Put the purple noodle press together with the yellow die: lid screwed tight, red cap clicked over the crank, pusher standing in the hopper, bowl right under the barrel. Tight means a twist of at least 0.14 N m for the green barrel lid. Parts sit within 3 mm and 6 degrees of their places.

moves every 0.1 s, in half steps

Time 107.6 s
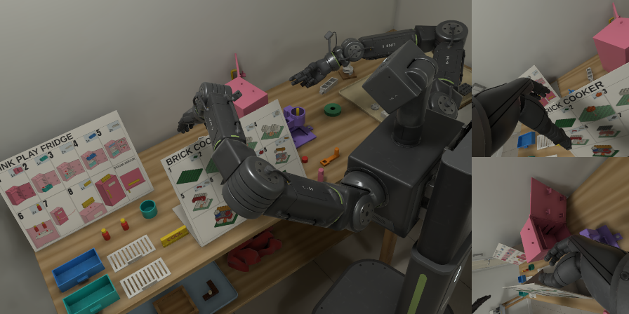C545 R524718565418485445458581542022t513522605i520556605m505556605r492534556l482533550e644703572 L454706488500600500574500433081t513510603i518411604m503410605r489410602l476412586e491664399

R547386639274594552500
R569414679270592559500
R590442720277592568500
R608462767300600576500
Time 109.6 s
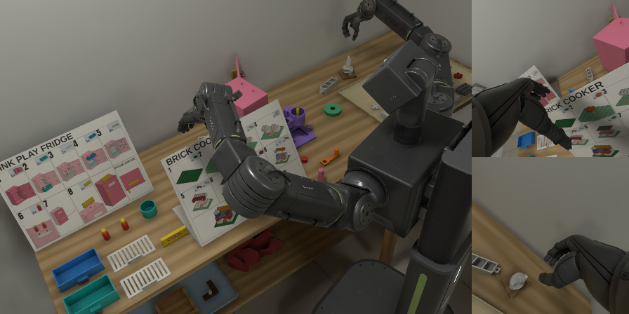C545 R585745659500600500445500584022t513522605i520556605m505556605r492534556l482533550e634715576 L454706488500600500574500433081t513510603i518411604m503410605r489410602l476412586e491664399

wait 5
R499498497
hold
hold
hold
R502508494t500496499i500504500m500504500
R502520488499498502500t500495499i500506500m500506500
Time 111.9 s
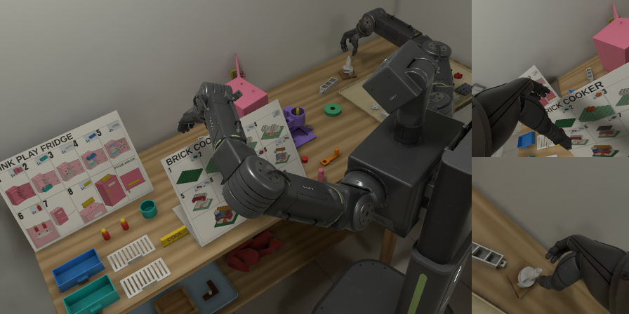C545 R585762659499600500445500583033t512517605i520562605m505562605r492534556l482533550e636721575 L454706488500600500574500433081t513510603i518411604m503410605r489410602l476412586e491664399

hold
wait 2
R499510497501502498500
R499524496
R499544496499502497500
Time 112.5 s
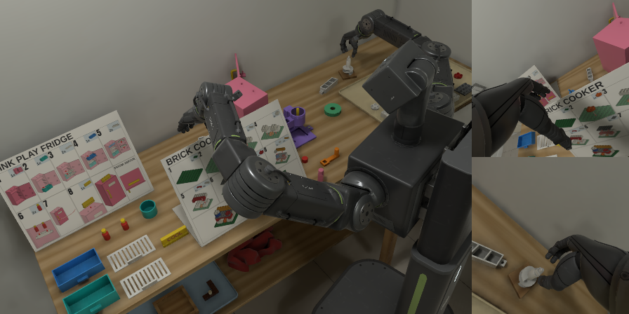C545 R585765659500600500445500584033t512517605i520562605m505562605r492534556l482533550e635722575 L454706488500600500574500433081t513510603i518411604m503410605r489410602l476412586e491664399

R501558496
R501556498
R501544498
R501524498
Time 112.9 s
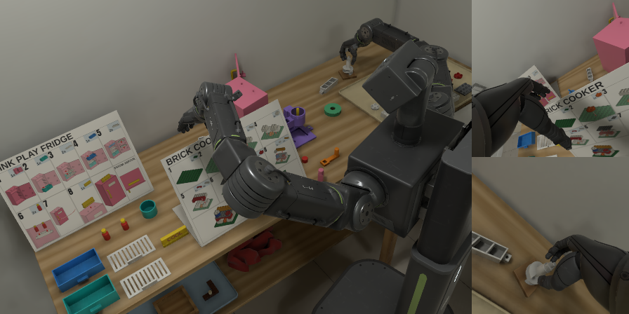C545 R585773659501600500445501584033t512517605i520562605m505562605r492534556l482533550e634725575 L454706488500600500574500433081t513510603i518411604m503410605r489410602l476412586e491664399

hold
hold
Rt500505500i500498500m500497500
Rt500507500i500496500m500495500
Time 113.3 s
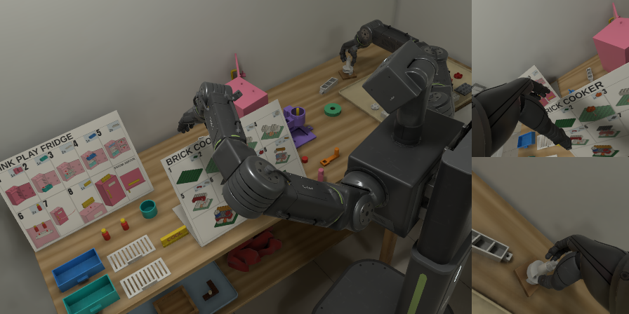C545 R585774659501600500446501584029t512519605i520561605m505561605r492534556l482533550e634725575 L454706488500600500574500433081t513510603i518411604m503410605r489410602l476412586e491664399

Ri500496500
Rt500505500i500496500m500495500
Rt500504500i500496500m500495500
Rt500505500i500496500m500495500
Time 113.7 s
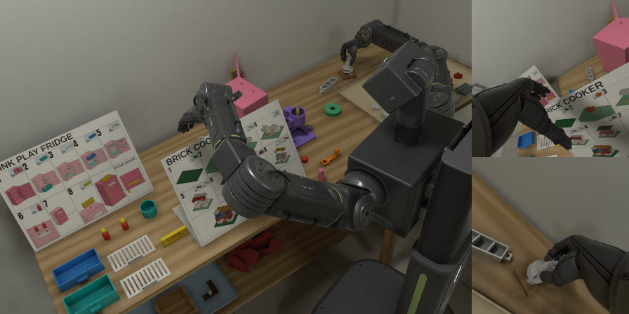C545 R585774659501600500446501584017t513526605i520556605m505554605r492534556l482533550e634725575 L454706488500600500574500433081t513510603i518411604m503410605r489410602l476412586e491664399

Rt500505500i500496500m500495500
Rt500505500i500496500m500495500
Rt500500499i500496500m500499500
Rt500504498i500499499m500499499
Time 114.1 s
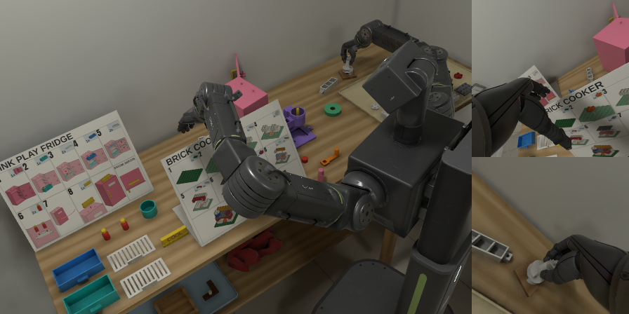C545 R585774659501600500446501584013t512527605i520552605m505552606r492534556l482533550e634725575 L454706488500600500574500433081t513510603i518411604m503410605r489410602l476412586e491664399

Rt501510497i500498499m500497498r500500498l501500499
Rt501509498l501500498
R499496497t501506499i499498500r500500497
R499484497t500505499l500500498
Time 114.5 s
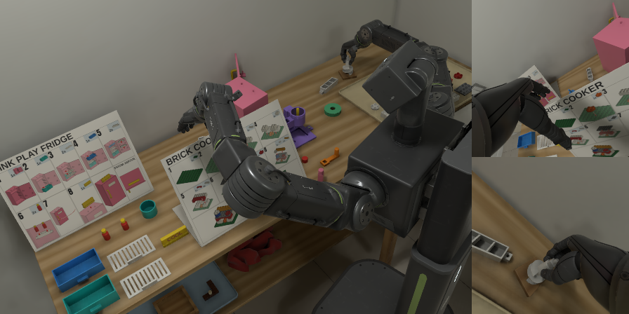C545 R585774659501600500446501584011t513529605i520554605m505552605r492534553l483533548e634725575 L454706488500600500574500433081t513510603i518411604m503410605r489410602l476412586e491664399

R499470497r500500498l500500498
R501460496m500497499r500500498
R501458496
R501470496t500506498i500497499r500501498l500501499
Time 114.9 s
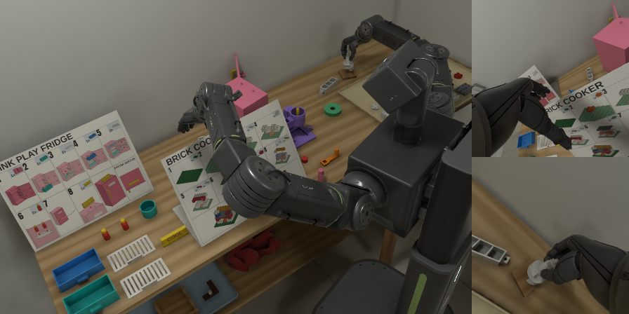C545 R585769659501600500446501584011t513529605i520554606m505552605r492534551l482533546e635724575 L454706488500600500574500433081t513510603i518411604m503410605r489410602l476412586e491664399

R501482498
Rl500501499
hold
hold
R497486490500496500500
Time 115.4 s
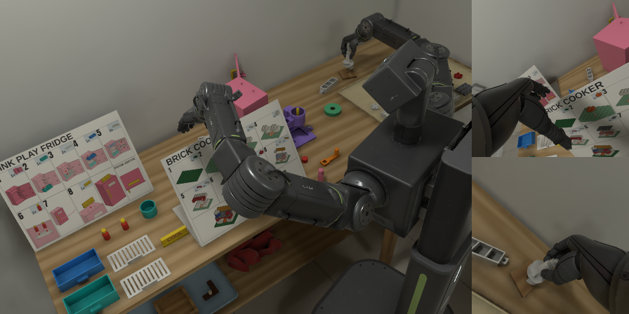C545 R585767659501600500446501584011t513529604i520553605m505552605r492535550l482534545e635723575 L454706488500600500574500433081t513510603i518411604m503410605r489410602l476412586e491664399

R490474480500492500500
R476460453502482501500
R462450427502472501500
R450444406499466502500
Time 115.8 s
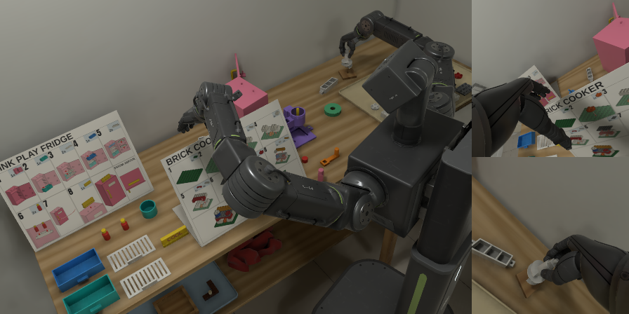C545 R582762653501600501439500579011t513529604i520553605m505552605r492535550l482534545e639722574 L454706488500600500574500433081t513510603i518411604m503410605r489410602l476412586e491664399

R440442394499464502500t501507498i499497499m500496499r499501499
R435444388499464504500l500500499
R432446385499466502500r500501499
R431448383497470503500t500507498e514482496
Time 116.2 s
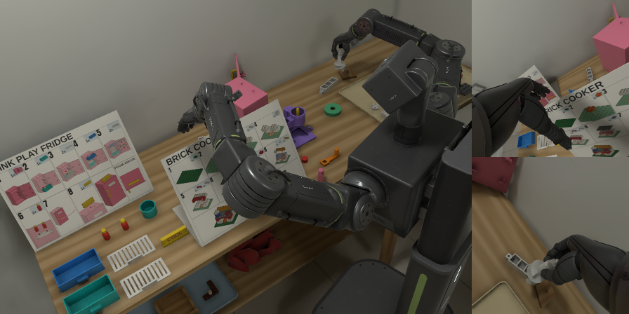C545 R573754639500600501426499567011t513529604i520553605m506552605r491535549l482534545e645719572 L454706488500600500574500433081t513510603i518411604m503410605r489410602l476412586e491664399

R429452382497474503500
R429454382497480503500
R427458381497482503500
R426458383499486504500
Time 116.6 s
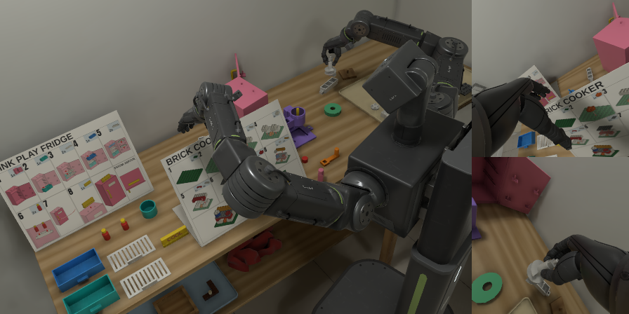C545 R560746617498600500417498555011t513529604i520553605m506551605r492536549l482534544e646717572 L454706488500600500574500433081t513510603i518411604m503410605r489410602l476412586e491664399

R426460383499490502500
R425462382499492502500
R425464382499494504500
R425468382e442492520
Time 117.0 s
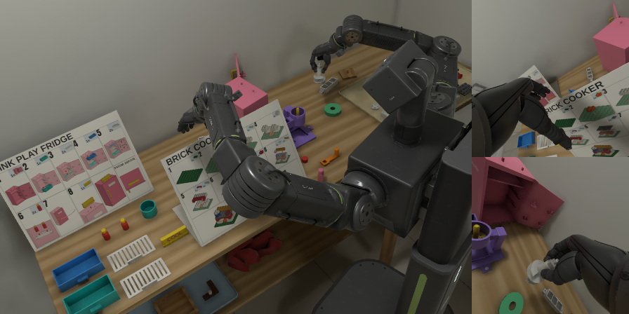C545 R547740598497600500414497551011t513529604i520553605m506552605r492536549l482534544e640717574 L454706488500600500574500433081t513510603i518411604m503410605r489410602l476412586e491664399

R425470382499500504500e436478520 Le499500504
R423472382499504504500e428462517
R424474384499506502500e423448515
R430482397499510502500e422444511
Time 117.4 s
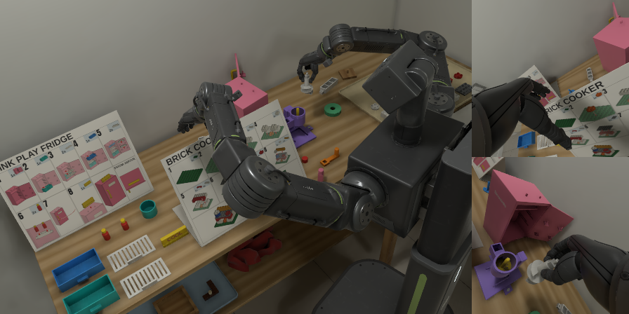C545 R534735579495600500415496552011t513529604i520553605m506552605r492536549l482534544e629712577 L454706488500600500574500433081t513510603i518411604m503410605r489410602l476412586e491664399

R443492414499512502500e430448505
R464508445e455464501
R483518471e479478499
R495518490
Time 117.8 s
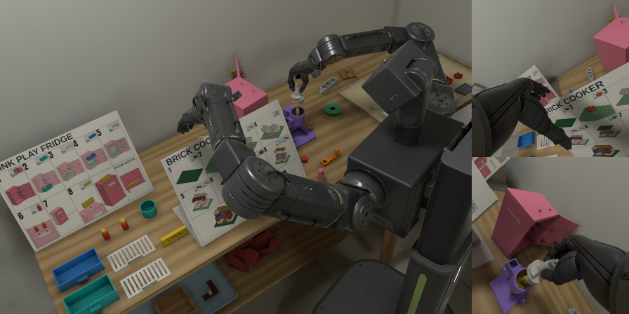C545 R526736568495600500418495557011t513529604i520553605m506552605r492536549l482534544e620705578 L454706488500600500574500433081t513510603i518411604m503410605r489410602l476412586e491664399

R501510496
hold
R503500499
hold
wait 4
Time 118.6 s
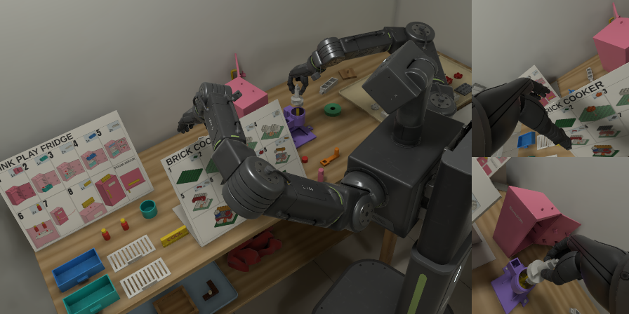C545 R526737568494600500418495556011t513529604i520553605m506552605r492536549l482534544e620705578 L454706488500600500574500433081t513510603i518411604m503410605r489410602l476412586e491664399

R502500501
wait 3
R503498499504500499500
R501500498507500498500e496486499
R501504498508500496500e494482498
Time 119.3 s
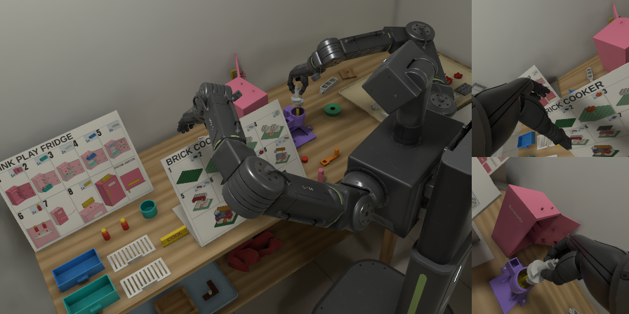C545 R526738568495600502418495556011t513529604i520553605m506552605r492536549l482534544e620704578 L454706488500600500574500433081t513510603i518411604m503410605r489410602l476412586e491664399

R501508498508500496500
R503516499
R503522499e498494499
R503524499e501490498
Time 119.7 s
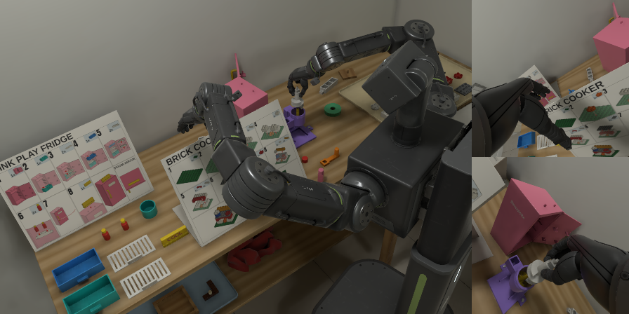C545 R526741568496600505417494556011t513529604i520553605m506552605r492536549l482534544e619703577 L454706488500600500574500433081t513510603i518411604m503410605r489410602l476412586e491664399

R503520499e501490498
R501516498
R501510498
R501506498
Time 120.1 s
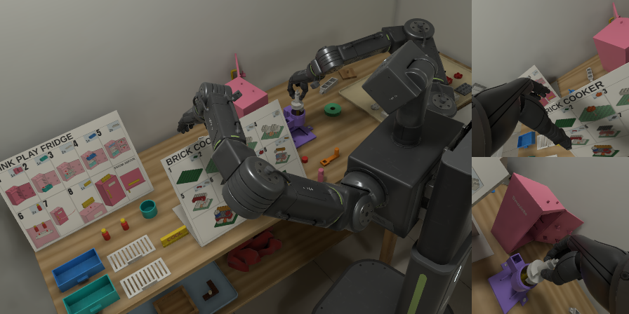C545 R526743568496600505417494556011t513529604i520553605m506552605r492536549l482534544e620702577 L454706488500600500574500433081t513510603i518411604m503410605r489410602l476412586e491664399

Rm499496498r500500499
R503500499
hold
hold
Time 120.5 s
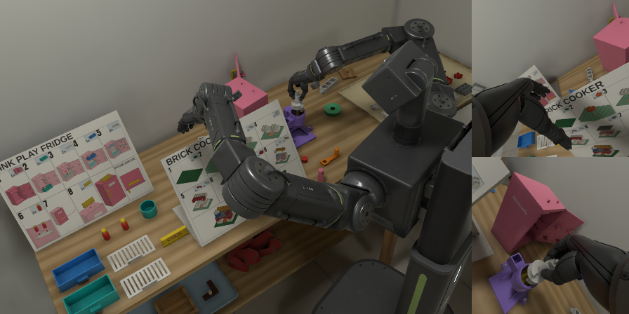C545 R526744568496600505417494556011t513529604i520553605m505551605r492536548l482534544e620702577 L454706488500600500574500433081t513510603i518411604m503410605r489410602l476412586e491664399

R503508499
R501518498
R501530498
R502538501
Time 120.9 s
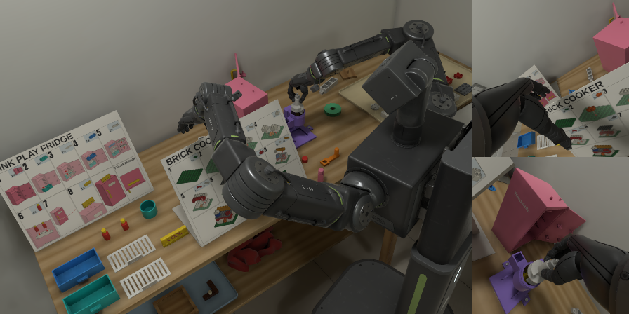C545 R526746568496600505417494556011t513529604i520553605m505551605r492536548l482534544e620703577 L454706488500600500574500433081t513510603i518411604m503410605r489410602l476412586e491664399

R502542501
R502542501
R503538499
R503528499t499505499i500497499m500497499
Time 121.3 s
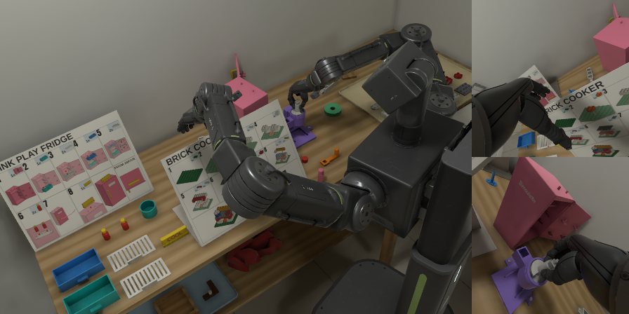C545 R526753568496600505417494556011t513529604i520553605m505551605r492536548l482534544e619706578 L454706488500600500574500433081t513510603i518411604m503410605r489410602l476412586e491664399

R503518499t500502500i500499500m500499500
Rt500499500i500501500m500501500
Ri500502500m500501500
Rt500498500i500502500m500502500
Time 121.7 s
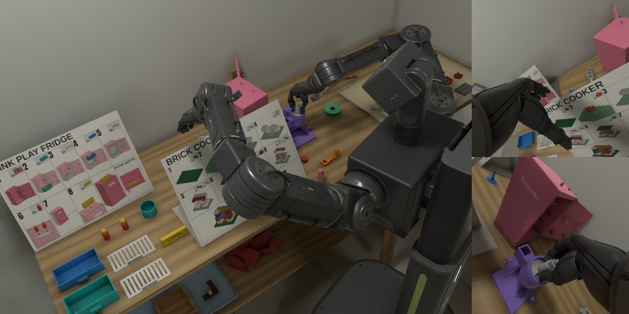C545 R526756568496600505417494556014t513527605i520555605m505553605r492536548l482534544e619707578 L454706488500600500574500433081t513510603i518411604m503410605r489410602l476412586e491664399

Rt500498500i500503500m500503500
Rt500493500i500506500m500506500r500500501l500500501
Rt500491500i500507500m500507500l500499502
Ri500504500r500497503l501498503
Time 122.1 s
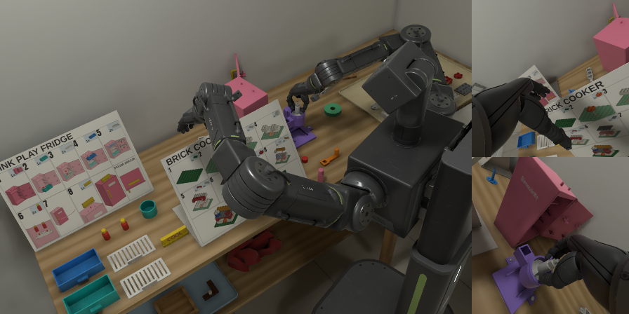C545 R526756568496600505417494556025t512521605i520560605m505558605r492536549l482534545e619707578 L454706488500600500574500433081t513510603i518411604m503410605r489410602l476412586e491664399

Ri500501500m501503500r500497504l501498503
Rr500498503
hold
Rr500500502l500500501
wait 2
R502486501r500501501l500500501
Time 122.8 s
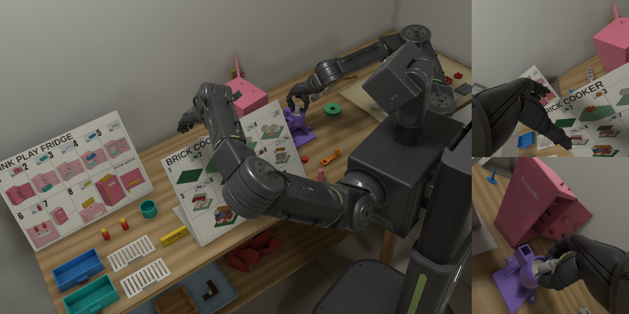C545 R526756568496600505417494556031t512518605i520561605m506561605r492533554l482532549e619707578 L454706488500600500574500433081t513510603i518411604m503410605r489410602l476412586e491664399

R502470501t500498500i500502500m500502500
R503442503502502501500t500492500i500508500m500508500l500501501e503472497
R510424508502504501500t500487500i500513500m500513500r500500501
R531436532500508500500t500483500i500516500m500516500
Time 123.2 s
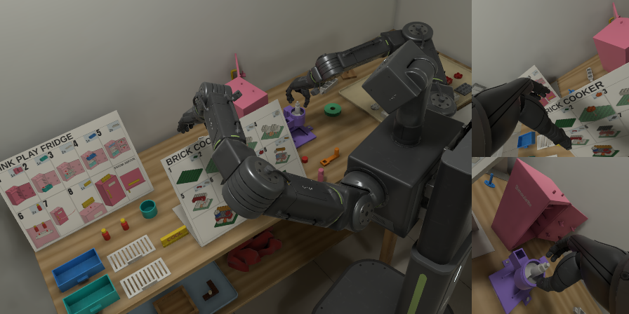C545 R526750569496600505418494557040t512513605i520566605m506566606r492534555l482532550e620704578 L454706488500600500574500433081t513510603i518411604m503410605r489410602l476412586e491664399

R558466558499512497500t500482500i500514501m500517500
R577504576497512497500i500510500
R584534580i500506499
R585558578496504499500
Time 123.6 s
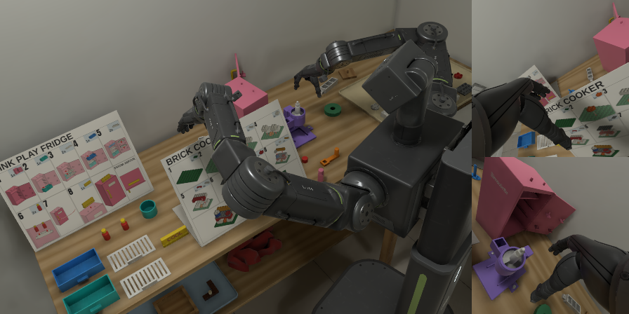C545 R535745578497600505421495561077t512494605i520583606m506585606r492533555l482533550e632706576 L454706488500600500574500433081t513510603i518411604m503410605r489410602l476412586e491664399

R582570575496502499500
R581578571496500499500
R578584568497498497500
R575590564
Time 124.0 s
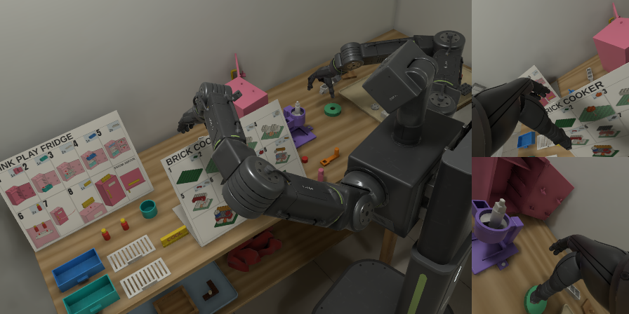C545 R550759592498600502421498562080t512493604i520586605m506585606r492533555l482533550e645712572 L454706488500600500574500433081t513510603i518411604m503410605r489410602l476412586e491664399

R569592558497496497500
R557590548
R545584535
R527568520500498500500
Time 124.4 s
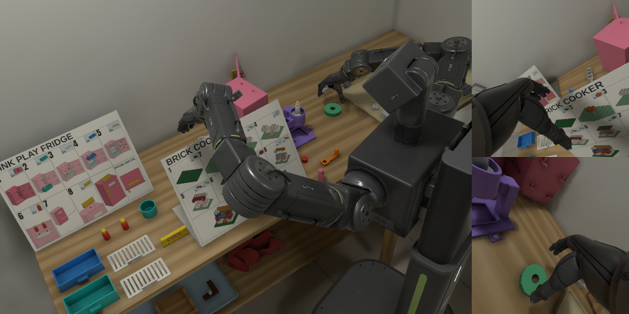C545 R560774601500600500420500560080t512493604i520586605m506585606r492533555l482533550e651716569 L454706488500600500574500433081t513510603i518411604m503410605r489410602l476412586e491664399

R514550509
R504528501
hold
R501502498
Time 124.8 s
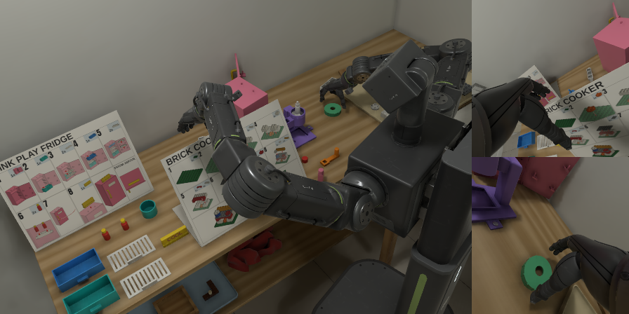C545 R562780602500600500420500560080t512493604i520586605m506585606r492533555l482533550e651717569 L454706488500600500574500433081t513510603i518411604m503410605r489410602l476412586e491664399

hold
hold
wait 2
R501512496
R501526496501500498500
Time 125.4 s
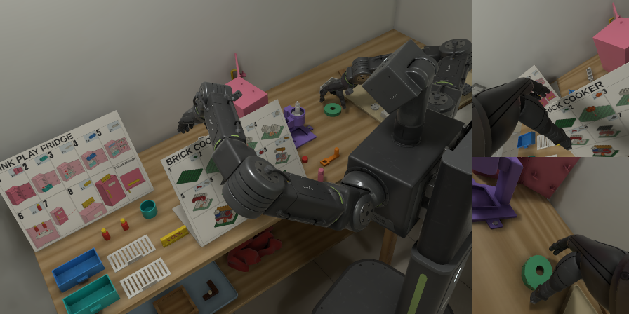C545 R562782602500600500420500560080t512493604i520586605m506585606r492533555l482533550e651717569 L454706488500600500574500433081t513510603i518411604m503410605r489410602l476412586e491664399

R501538496
R501536498e486500510
R501526498
R501512498500500500500
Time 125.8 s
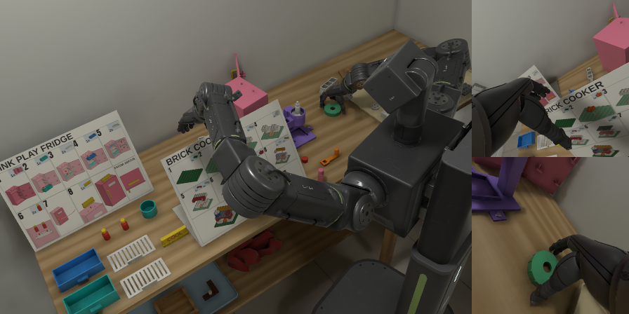C545 R562787602501600500420500560080t512493604i520586605m506585606r492533555l482533550e649718570 L454706488500600500574500433081t513510603i518411604m503410605r489410602l476412586e491664399

hold
Rt500504500i500496500m500498499
Rt500506500i500494500m500496499
Ri500494500m500495500
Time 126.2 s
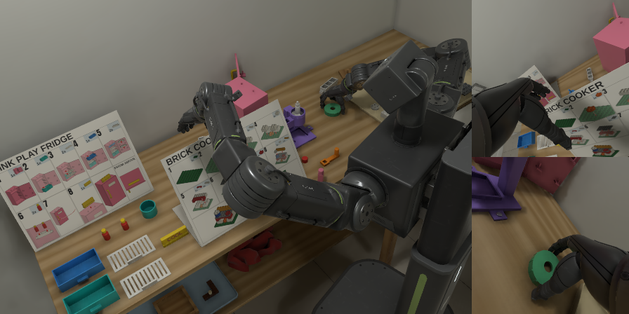C545 R562788602501600500420501560071t512498604i520581605m506582605r492533555l482533550e649718570 L454706488500600500574500433081t513510603i518411604m503410605r489410602l476412586e491664399

Rt500505500i500494500m500494500
Rt500505500i500494500m500494500
Rt500506500i500494500m500495500
Rt500506500i500494500m500495500
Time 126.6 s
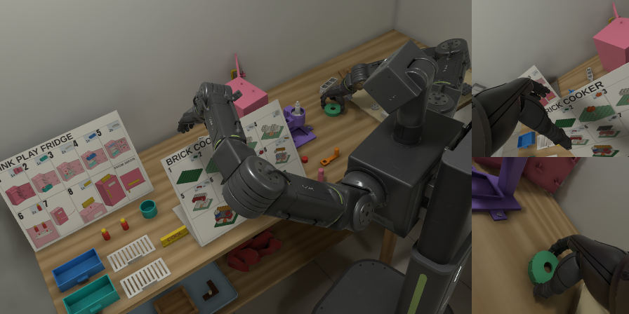C545 R562788602501600500420501560060t512502604i520575605m506576605r492533555l482533550e649718570 L454706488500600500574500433081t513510603i518411604m503410605r489410602l476412586e491664399

Rt500501500i500499500m500495500
Rt500502500i500498500m500499500
Rt501508500i500496500m500498500r500501499
Rt501515500i499493500m500496500r500500498l500500498
Rt501517500i499492501m500494500r500500497l501500498
R501496498
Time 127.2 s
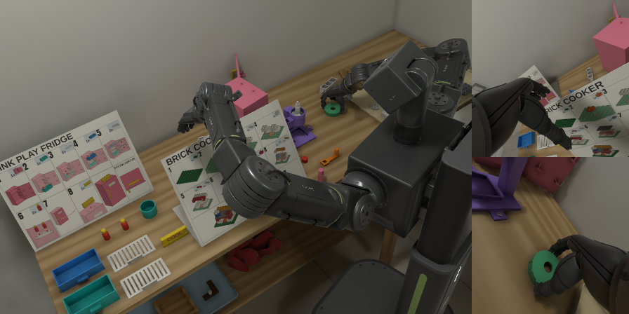C545 R562787602501600500420501560058t513504604i520575605m505575605r492534553l482533548e649718570 L454706488500600500574500433081t513510603i518411604m503410605r489410602l476412586e491664399

R501488498i499490500m500492499r500500498l501500498
R501480498r500500498
R501472498r500500498l500500498
R501470498
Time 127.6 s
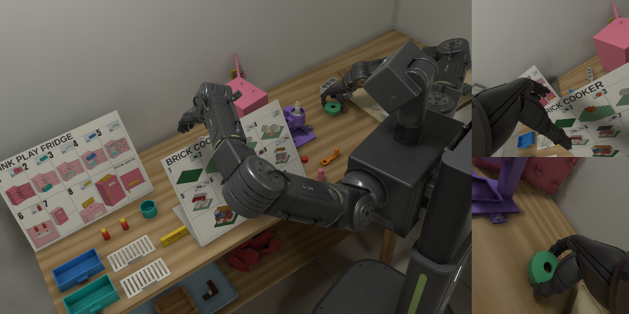C545 R562784602501600500420500560058t513504605i520574605m505574605r492533551l483533546e650717570 L454706488500600500574500433081t513510603i518411604m503410605r489410602l476412586e491664399

R501478498m500494499r499500498l500500498
R501488498
hold
Rt500516499r500501498l500501499
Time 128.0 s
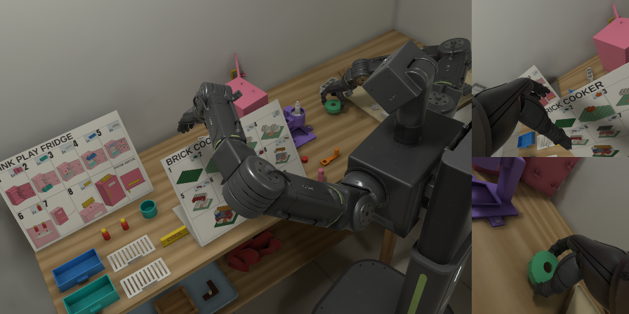C545 R562783602501600500420501560058t513504605i520574605m505574605r492533549l482533544e650717569 L454706488500600500574500433081t513510603i518411604m503410605r489410602l476412586e491664399

hold
hold
R498484495500498500500
R493466491500494500500
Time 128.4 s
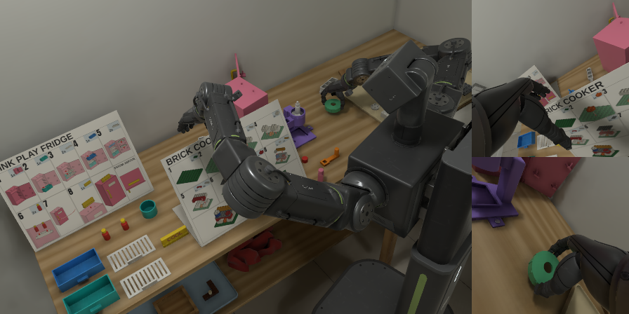C545 R562781602501600500419501559058t512504604i520574605m505574605r492534548l482534544e650717569 L454706488500600500574500433081t513510603i518411604m503410605r489410602l476412586e491664399

R478436479500488500500
R465410467500482500500
R451394453499480502500
R443386444499482502500
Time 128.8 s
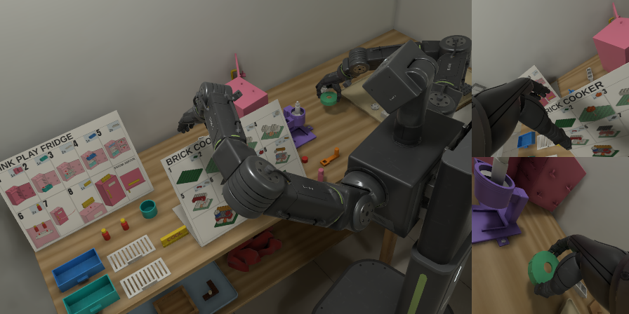C545 R556767596500600500414500552058t512504604i520573605m505574605r492534548l482534544e650715570 L454706488500600500574500433081t513510603i518411604m503410605r489410602l476412586e491664399

R435386437497486501500
R430390433497490501500e446460521
R425396429e434458524
R423404424500500500500t502516500r500501499l500501499e420452523
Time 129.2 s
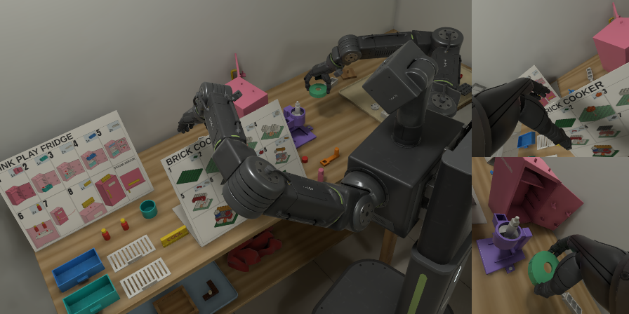C545 R544749586500600499412500547058t512504604i520573605m505574605r492534548l482534544e642709573 L454706488500600500574500433081t513510603i518411604m503410605r489410602l476412586e491664399

R416414418500510500500e405450522
R413428416499516502500e399448517
R420460421499522502500
R432490434499522502500
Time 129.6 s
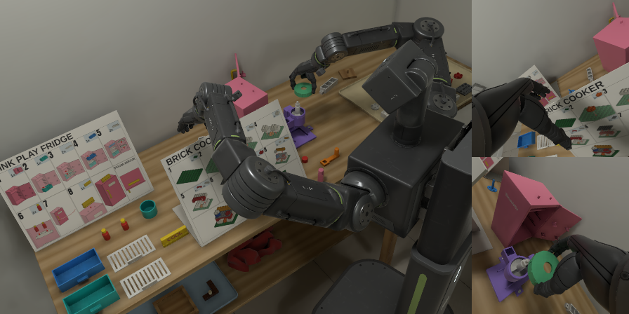C545 R530739572499600499416500555058t512503605i520573605m505574605r492535547l482535543e626701576 L454706488500600500574500433081t513510603i518411604m503410605r489410602l476412586e491664399

R456516455499518502500
R478528478
R494524492
hold
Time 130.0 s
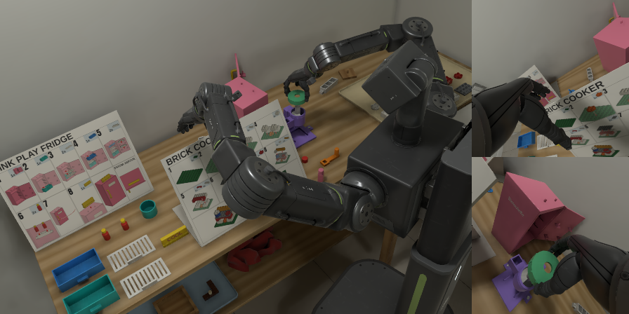C545 R525743568499600499420500560058t512503605i520573605m505574605r492535547l482535543e618700577 L454706488500600500574500433081t513510603i518411604m503410605r489410602l476412586e491664399

hold
hold
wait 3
R501506498498500499500
R501516498
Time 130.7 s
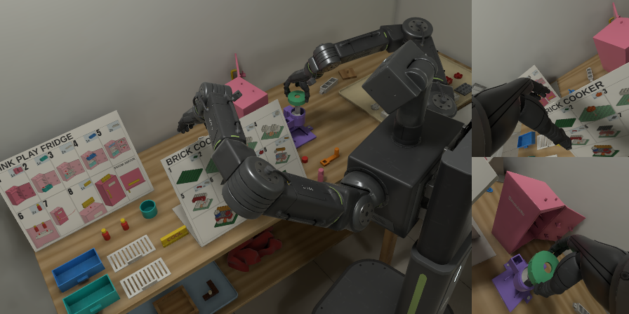C545 R525743569499600498420500560058t512503605i520573605m505574605r492535547l482535543e618701577 L454706488500600500574500433081t513510603i518411604m503410605r489410602l476412586e491664399

R501526498
R501532498
R503538499
R503540499
